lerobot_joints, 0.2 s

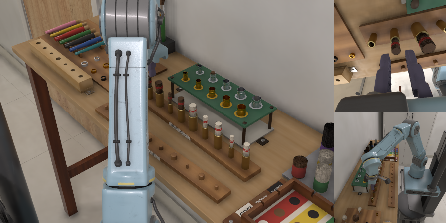R joints -46 30 5 84 -25 78 31, 414 419 107, 0 0 -100, -1 -100 0, 21. Torso joints 404. Base. Camera -193 -477 765, 48 64 -60, 78 -63 -5
{"j1.pos": -46.4, "j2.pos": 30.3, "j3.pos": 5.3, "j4.pos": 83.9, "j5.pos": -25.3, "j6.pos": 78.0, "j7.pos": 30.7, "grip.pos": 29, "t1.pos": 403.5, "forward.pos": 0.0, "left.pos": 0.0, "turn_left.pos": 0.0}

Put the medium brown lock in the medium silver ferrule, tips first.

{"j1.pos": -46.4, "j2.pos": 30.8, "j3.pos": 5.3, "j4.pos": 85.1, "j5.pos": -24.6, "j6.pos": 75.7, "j7.pos": 31.6, "grip.pos": 29, "t1.pos": 403.5, "forward.pos": 0.0, "left.pos": -0.1, "turn_left.pos": 0.0}
